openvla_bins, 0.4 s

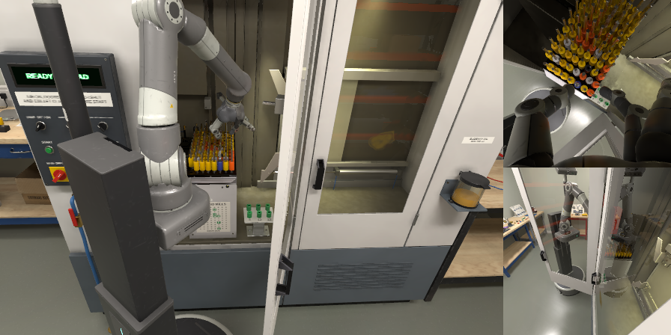R -114 -150 1298, -23 57 79, 83 -31 47, 45, tips 0 -35 176, 30 125 157, 0 33 178, -30 125 157. Base. Camera 1717, 3 -86 -51

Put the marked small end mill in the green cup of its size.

128 128 128 128 128 128 76 128 128 128 128 128 128 128 128 128 128 128 128 150 128 127
